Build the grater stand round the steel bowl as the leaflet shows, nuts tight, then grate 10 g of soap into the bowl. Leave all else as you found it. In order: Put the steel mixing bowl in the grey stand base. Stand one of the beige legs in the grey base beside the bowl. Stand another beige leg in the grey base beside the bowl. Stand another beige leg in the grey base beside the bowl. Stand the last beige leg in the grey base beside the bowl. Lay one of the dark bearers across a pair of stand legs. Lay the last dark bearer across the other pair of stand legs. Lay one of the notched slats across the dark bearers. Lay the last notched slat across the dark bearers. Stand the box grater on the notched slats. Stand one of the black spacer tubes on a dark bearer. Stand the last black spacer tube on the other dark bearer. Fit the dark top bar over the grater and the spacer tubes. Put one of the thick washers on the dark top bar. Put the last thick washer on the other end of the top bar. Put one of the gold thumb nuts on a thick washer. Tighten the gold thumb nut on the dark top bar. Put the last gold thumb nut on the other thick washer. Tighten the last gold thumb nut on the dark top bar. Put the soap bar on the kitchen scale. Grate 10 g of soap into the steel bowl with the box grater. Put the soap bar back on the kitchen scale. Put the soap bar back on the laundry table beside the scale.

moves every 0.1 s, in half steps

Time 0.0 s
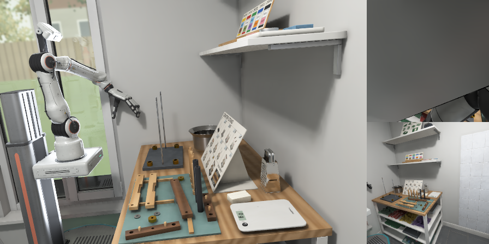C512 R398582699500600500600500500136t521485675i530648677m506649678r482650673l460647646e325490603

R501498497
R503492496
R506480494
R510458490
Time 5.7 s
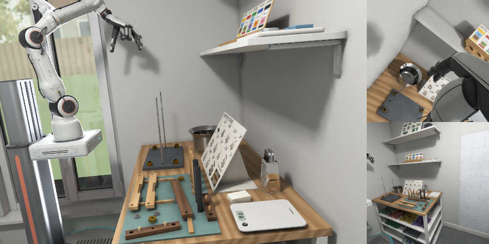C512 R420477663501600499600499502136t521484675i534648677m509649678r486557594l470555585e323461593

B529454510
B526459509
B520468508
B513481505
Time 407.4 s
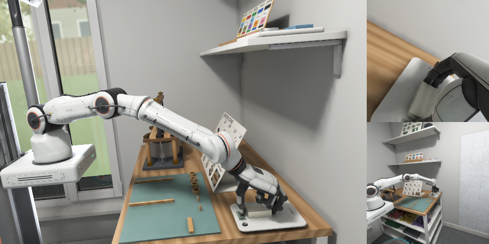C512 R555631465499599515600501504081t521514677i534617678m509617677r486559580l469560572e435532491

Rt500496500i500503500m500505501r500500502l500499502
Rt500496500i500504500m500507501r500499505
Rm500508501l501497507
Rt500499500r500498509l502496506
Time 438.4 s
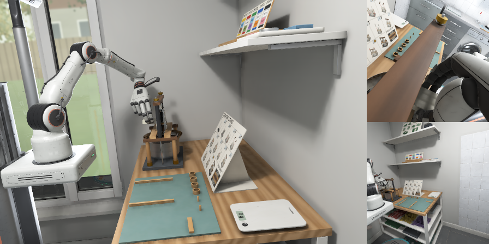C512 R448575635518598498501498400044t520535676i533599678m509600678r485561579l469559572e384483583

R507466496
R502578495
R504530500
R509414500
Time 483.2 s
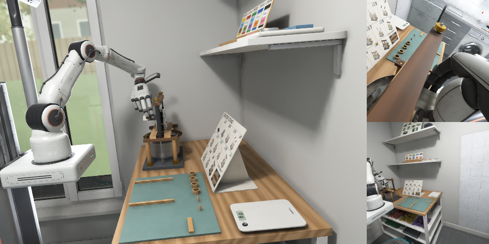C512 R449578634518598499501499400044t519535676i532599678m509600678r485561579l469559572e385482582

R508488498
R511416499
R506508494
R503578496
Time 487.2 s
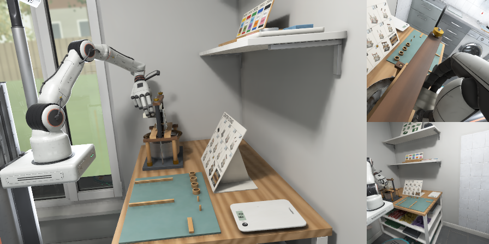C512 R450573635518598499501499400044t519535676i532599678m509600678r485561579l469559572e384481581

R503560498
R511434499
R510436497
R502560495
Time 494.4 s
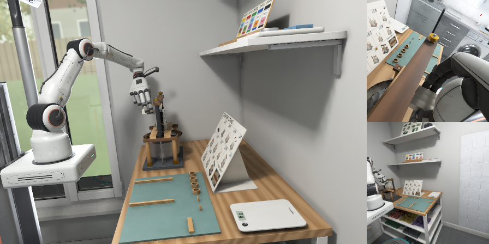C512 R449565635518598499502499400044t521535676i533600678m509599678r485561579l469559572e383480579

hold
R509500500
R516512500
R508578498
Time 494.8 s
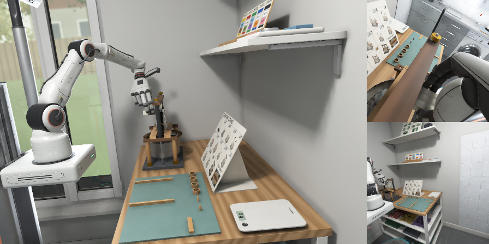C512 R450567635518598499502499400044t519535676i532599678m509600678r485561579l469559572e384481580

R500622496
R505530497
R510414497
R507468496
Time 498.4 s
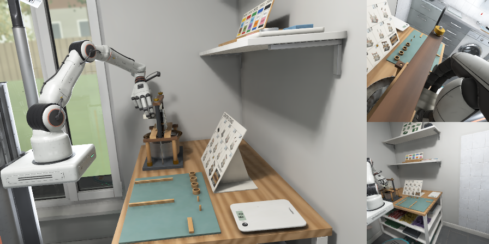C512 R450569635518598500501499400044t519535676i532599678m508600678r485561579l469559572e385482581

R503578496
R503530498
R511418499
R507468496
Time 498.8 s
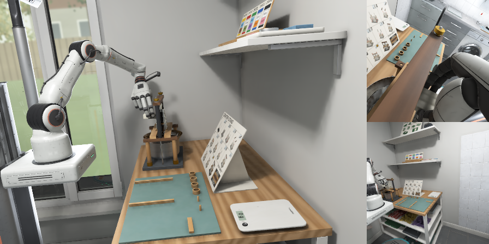C512 R450569635518598500501499400044t519535676i532599678m508600678r485561579l469559572e385482581

R502578495
R505528497
R511416499
R507466496
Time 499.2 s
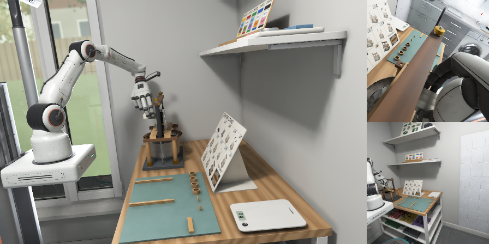C512 R450569635518598500501499400044t519535676i532599678m508600678r485561579l469559572e384482581

R502580495
R504528500
R509414500
R507464496
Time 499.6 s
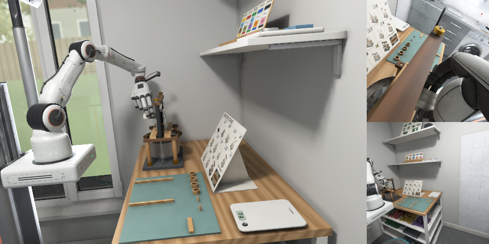C512 R450569635518598500502499400044t519535676i532599678m508600678r485561579l469559572e384482581

R502580495
R505528497
R511414499
R507466496t508536489
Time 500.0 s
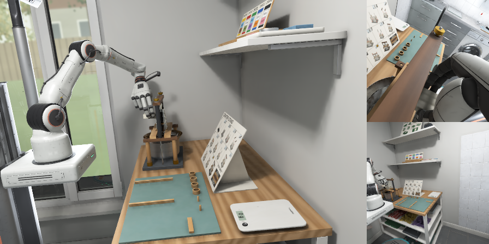C512 R450569635518598500501499400044t519535676i532599678m508600678r485561579l469559572e384482581

R502580495
R504526500
R509414500
R507468496
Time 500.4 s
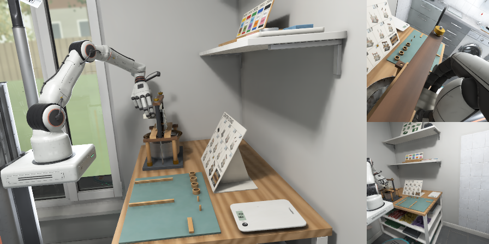C512 R450569635518598500502499400044t519535676i532599678m509600678r485561579l469559572e384482581

R502580495
R505530497
R511412499
R507466496
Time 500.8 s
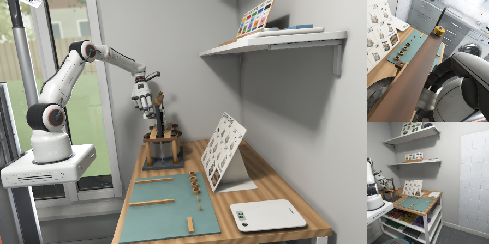C512 R450571635518598499502499400044t519535676i532599678m508600678r485561579l469559572e384482581

R500592496
R501608497
R503538498
R504500495
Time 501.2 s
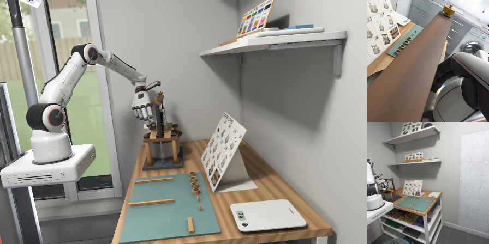C512 R449585635518598499502498400044t519535676i532599678m509599678r485561579l469559572e386485584

hold
hold
R498486497
R494470497
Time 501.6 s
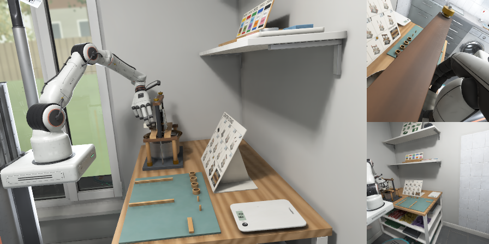C512 R449585635518598499502498400044t520535676i533599678m509599678r485561579l469559572e386485584

R494440497
R496418497
R499416498
R501432497t503536489i499481495
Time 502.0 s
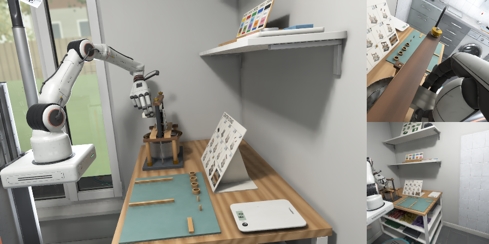C512 R449568635518598499502499400044t522534677i533600678m509599678r485561579l469559572e383480580

R501460497
R499486498
hold
hold
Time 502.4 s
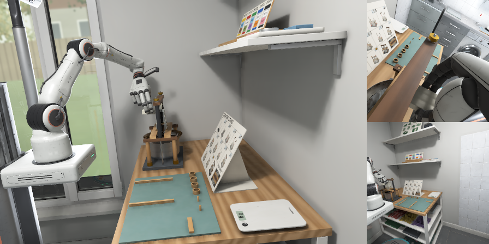C512 R449565635518598499502499400044t521534676i533600678m509599678r485561579l469559572e383480580

R510498497
R517512497
R511578499
R501624497
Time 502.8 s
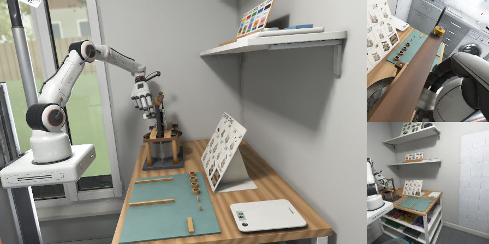C512 R450571635518598499502499400044t519535676i533599678m509599678r485561579l469559572e385482581

R505530497
R510412497
R507468496
R503580496
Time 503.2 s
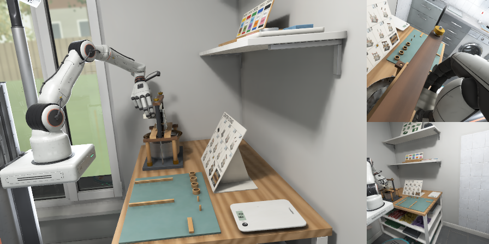C512 R450571635518598500501499400044t520535676i533599678m509599678r485561579l469559572e385482581

R506530499
R511414499
R509466495
R502578495
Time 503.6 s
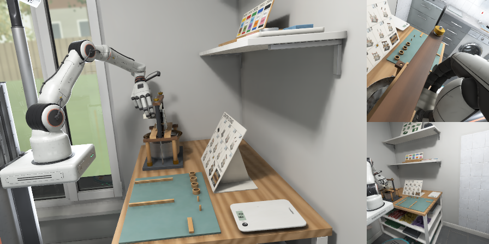C512 R450571635518598500501499400044t519535676i533599678m509599678r485561579l469559572e385482581

R505530497
R511418499
R507468496
R503576496
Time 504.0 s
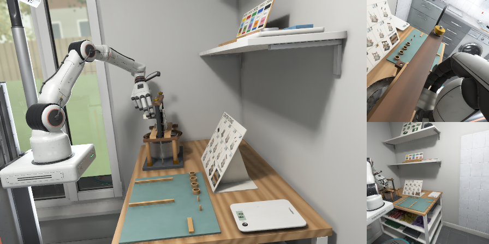C512 R450575635518598499501499400044t519535676i533599678m509599678r485561579l469559572e385482581

R506528499
R511418499
R507468496
R502580495
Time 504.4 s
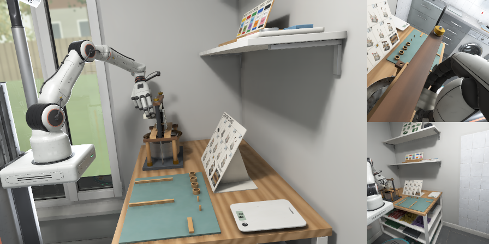C512 R450571635518598500501499400044t520535676i533599678m509599678r485561579l469559572e385482581

R505530497
R511414499
R507464496
R502580495
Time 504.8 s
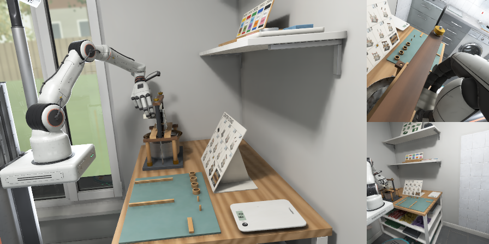C512 R450571635518598500501499400044t520535676i533599678m509599678r485561579l469559572e385482581

R506530499
R511414499
R507466496
R502580495
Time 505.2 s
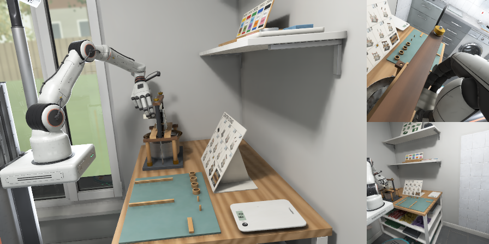C512 R450575635518598499501499400044t519535676i533599678m509599678r485561579l469559572e385482581

R506528499
R511416499
R507468496t507536489
R502578495
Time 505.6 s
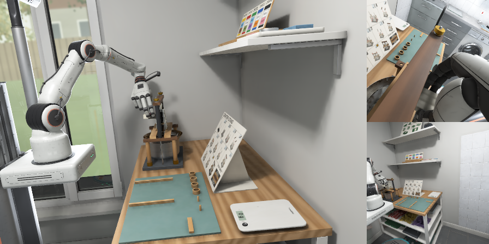C512 R450575635518598499501499400044t520535676i533599678m509599678r485561579l469559572e385482581

R505528497
R511416499
R507464496
R502580495
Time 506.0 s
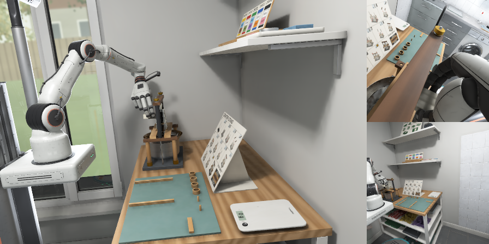C512 R450575635518598499501499400044t520535676i533599678m509599678r485561579l469559572e385482581

R506528499
R511416499
R507466496
R502580495
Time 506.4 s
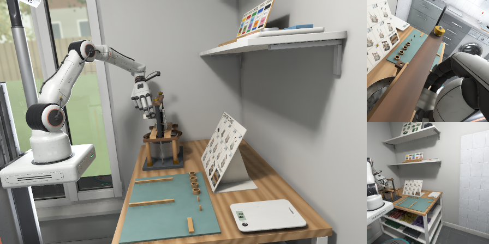C512 R450571635518598500502499400044t520535676i533599678m509599678r485561579l469559572e385482581

R506530499
R511414499
R507466496
R502580495
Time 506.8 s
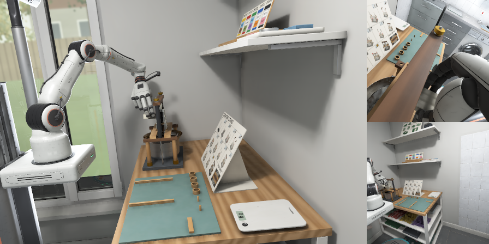C512 R450571635518598500502499400044t520535676i533599678m509599678r485561579l469559572e385482581

R506530499
R511414499
R507464496
R502576495
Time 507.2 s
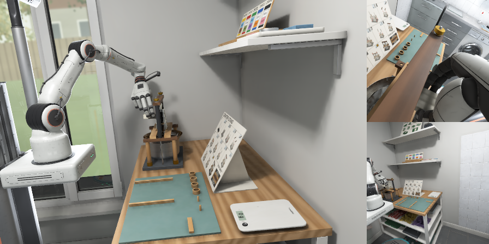C512 R450575635518598499501499400044t520535676i533599678m509599678r485561579l469559572e385482581

R506528499
R511418499
R507466496
R502578495
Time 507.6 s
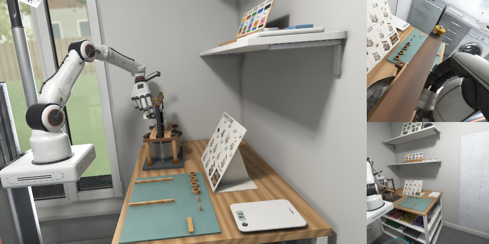C512 R450575635518598499501499400044t520535676i533599678m509599678r485561579l469559572e385482581

R506528499
R511416499
R507466496
R502580495
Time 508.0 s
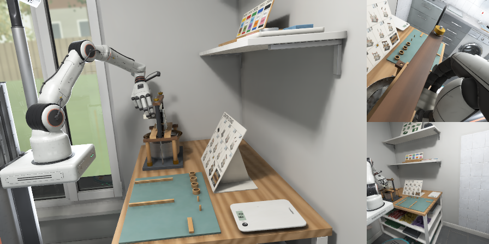C512 R450575635518598499501499400044t520535676i533599678m509599678r485561579l469559572e385482581

R505528497
R511414499
R507466496t508536489i498481495
R502580495
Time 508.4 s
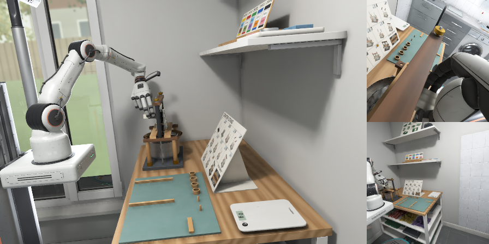C512 R450575635518598499502499400044t520535676i533599678m509599678r485561579l469559572e385482581

R505530497
R511414499
R507466496
R500592496
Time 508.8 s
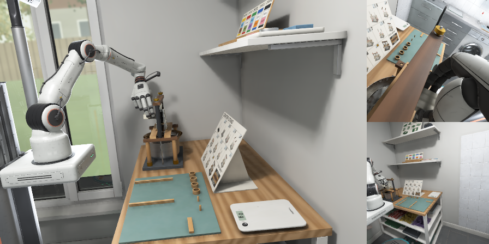C512 R450575635518598499502499400044t520535676i533599678m509599678r485561579l469559572e385482581

R499606498
R503542498
hold
hold
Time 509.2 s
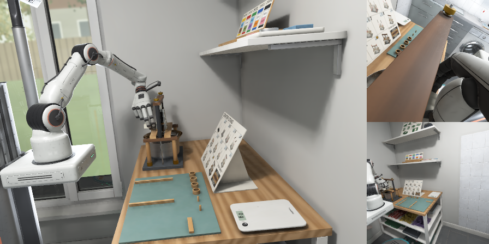C512 R449586635518598499502498400044t520534676i533599678m509599678r485561579l469559572e386485584

hold
R498484497
R494468497
R492440498
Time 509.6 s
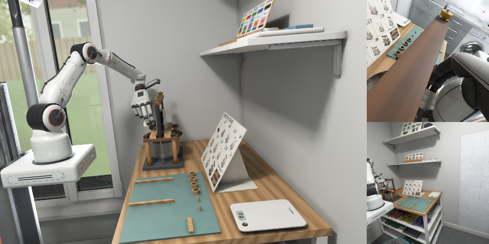C512 R449582635518598499502499400044t522534677i533599678m509599678r485561579l469559572e385484583

R496418497
R499416498
R501432497
R501460497t503536489
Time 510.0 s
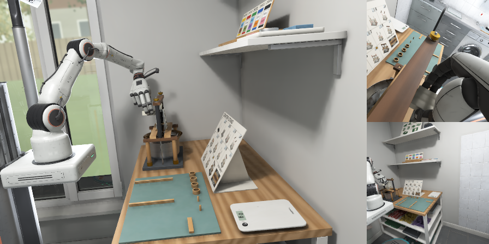C512 R449565635518598500502499400044t522534677i533600678m509599678r485561579l469559572e383480580

hold
hold
hold
R499498498
R492498498
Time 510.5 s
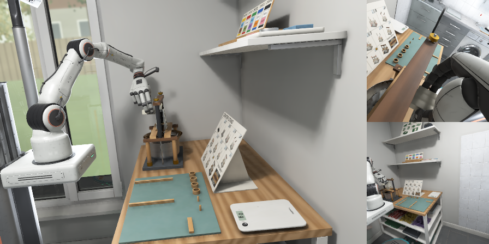C512 R449565635518598499502499400044t522534677i533599678m509599678r485561579l469559572e383480580

R477496497
R472498479500498500500
R481504446499496498500
R496510415499494498500t502536489
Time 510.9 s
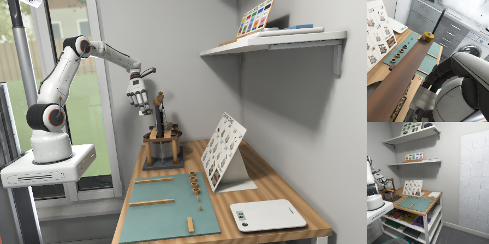C512 R445566630519598499503498400044t522534677i533599678m509599678r485561579l469559572e380476575

R502514398498494501500
R506518391498496501500
R512520390497496499500
R517520392496496500500
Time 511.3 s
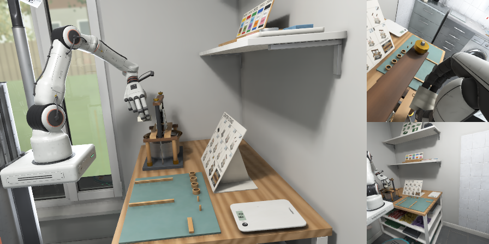C512 R446570608520598500508498400044t521534676i533599678m509599678r485561579l469559572e375466560

R520520393496498500500
R526522394497498499500
R533524395497498499500
R543524400
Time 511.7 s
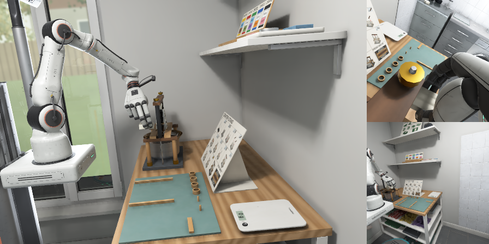C512 R451575585519598500511498401044t521534676i533599678m509599678r485561579l469559572e373462549

R550524405497500499500
R558524410
R565524411497500499500
R570524417498498501500
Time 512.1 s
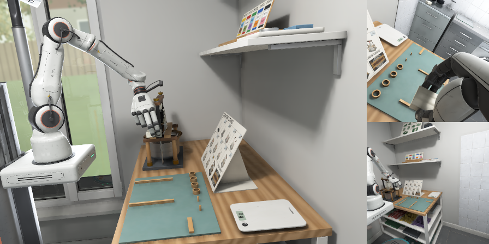C512 R463581566519598500511498401044t521534676i533599678m509599678r485561579l469559572e376462544

R575524417
R577524420
R580524421497498499500
R577524425500498500500
